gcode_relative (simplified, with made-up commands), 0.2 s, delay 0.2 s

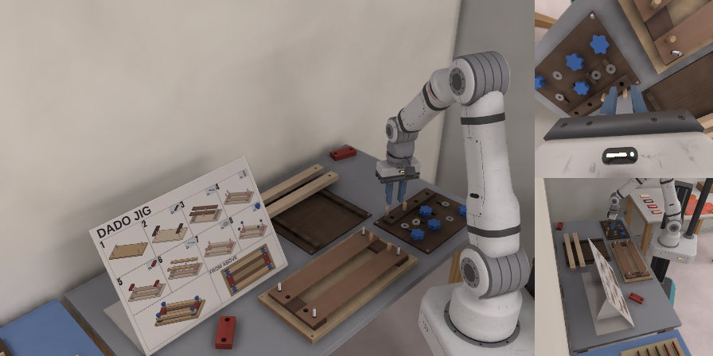R 115 -427 953, 1 0 -100, 100 4 1, 24. Base. Camera 665 849 1922, -12 -83 -55, -98 17 -4

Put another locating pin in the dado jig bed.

G91 G1 X-16.7 Y-14.5 Z-11.2
